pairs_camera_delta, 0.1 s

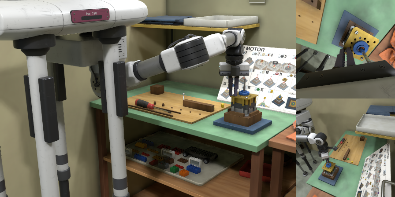R 338 -23 1511, 3 96 27, 100 -1 -8, 8. Base. Camera 1309, -2 -96 -27

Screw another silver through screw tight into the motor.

position x=+0 y=+0 z=+0 grip=+15 | base forward=+0 left=+0 turn_left=+0.0
